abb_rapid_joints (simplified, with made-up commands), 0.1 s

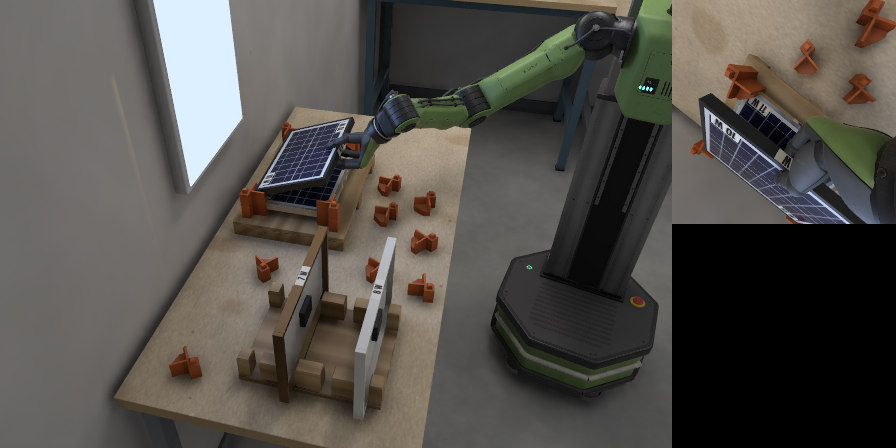R joints 37 45 70 -92 -130, 510 -671 161, 23 -95 -20, -14 17 -98, 0, tips 15 36 124, 21 50 125, 4 48 122, -13 47 122. Torso joints 624. Base. Camera 1624 -71 972, -68 -36 -64, -46 89 0
MoveAbsJ [37.0,45.4,70.5,-92.1,-130.0], v10, fine, tool0;
g_MoveTo 0.0;
Set_thumb [14.6,35.7,123.6];
Set_index [20.9,49.6,125.1];
Set_middle [4.0,47.9,122.2];
Set_ring [-12.6,47.1,121.5];
Set_torso [624.3];
Set_base [0.0,0.0,0.0];

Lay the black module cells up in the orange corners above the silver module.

MoveAbsJ [32.1,45.8,73.6,-88.1,-124.8], v200, fine, tool0;
Set_thumb [16.8,76.4,100.6];
Set_index [18.4,26.1,112.0];
Set_middle [6.0,31.1,110.3];
Set_ring [-12.3,45.7,120.9];
